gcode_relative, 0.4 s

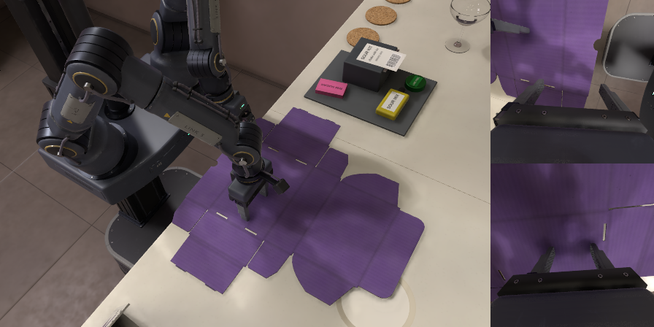R 476 -63 15, 1 0 -100, 0 -100 0, 70. L 343 70 53, 28 -1 -96, -96 -1 -28, 110. Base. Camera 862 -509 940, -40 46 -79, 82 56 -10

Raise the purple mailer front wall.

T1 G91 G1 X0.4 Y-0.2 Z-0.2 A0.0 B0.0 C0.0 S70.0
T2 G91 G1 X-0.3 Y-0.3 Z-7.9
